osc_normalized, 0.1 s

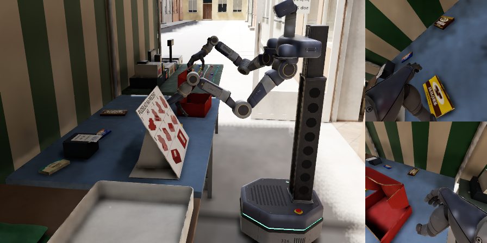R 568 -270 1027, -5 53 -85, 100 9 0, 63, tips 15 8 124, 21 85 125, 4 85 125, -13 86 122, -28 88 109. L 661 291 861, 0 5 -100, -100 -9 0, 96, tips 15 32 110, 21 -126 110, 4 -127 111, -13 -127 108, -30 -122 87. Base. Camera 412 1985 1398, 11 -94 -31, -99 -11 -1

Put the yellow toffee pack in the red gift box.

[0.000, 0.000, 0.000, 0.000, 0.000, 0.000, -0.31, 0.000, 0.000, 0.000, 0.000, 0.000, 0.000, 0.000, 0.000, 0.000, 0.000, 0.000, 0.000, 0.000, 0.000, 0.000, 0.000, -0.006, -0.073, 0.001, 0.002, 0.042, -1.00, 0.000, -0.032, 0.026, 0.000, 0.024, 0.026, 0.000, 0.027, 0.027, 0.000, 0.030, 0.024, 0.006, 0.025, 0.031, 0.000, 0.000, 0.000]
